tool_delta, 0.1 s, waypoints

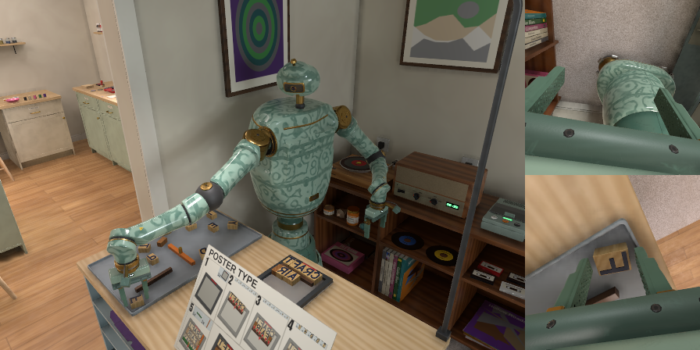R -427 819 882, 0 100 0, -89 0 -46, 53. L 466 949 1402, 0 100 0, -76 0 -65, 110. Base. Camera 1711, -2 42 91, 100 4 0

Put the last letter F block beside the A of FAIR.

R500500499500500500477 L500500499 B500500500
